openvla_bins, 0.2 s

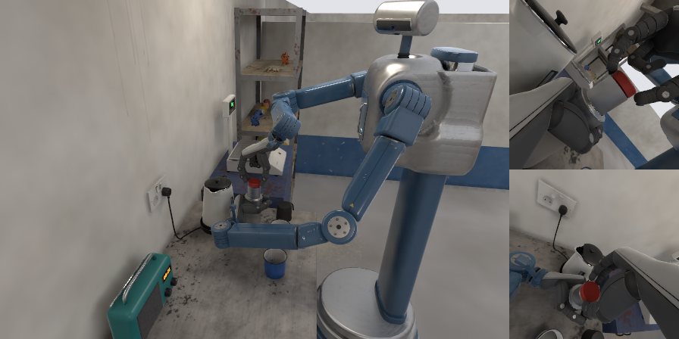R -1 42 1297, -1 91 41, -85 -22 47, 53, tips 21 29 176, 33 104 178, 9 103 178, -14 57 94, -30 55 85. L 51 134 1380, 91 -16 38, 42 44 -80, 1, tips 23 -46 170, 30 -74 174, 6 -64 170, -16 -68 169, -39 -114 156. Camera 869, 0 -90 -44

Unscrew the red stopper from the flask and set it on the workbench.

128 128 128 127 169 148 60 128 130 127 128 128 128 128 128 127 128 128 127 128 128 127 128 128 128 128 128 128 0 128 128 128 128 128 128 128 128 128 128 128 128 128 128 128
